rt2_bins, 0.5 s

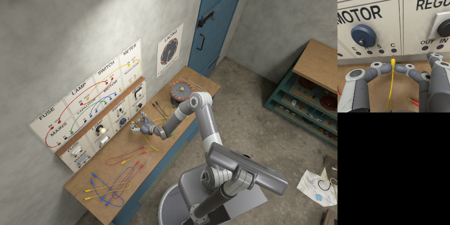R 677 265 938, 73 52 -44, 50 -85 -18, 5, tips 0 -16 159, 30 95 177, 0 12 160, -30 94 176. Base. Camera -116 444 2381, 46 -26 -85, -39 -92 7

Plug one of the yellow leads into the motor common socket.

0 133 131 127 128 128 128 255 128 122 132 128 128 128 128 138 136 128 125 129 128 128 128
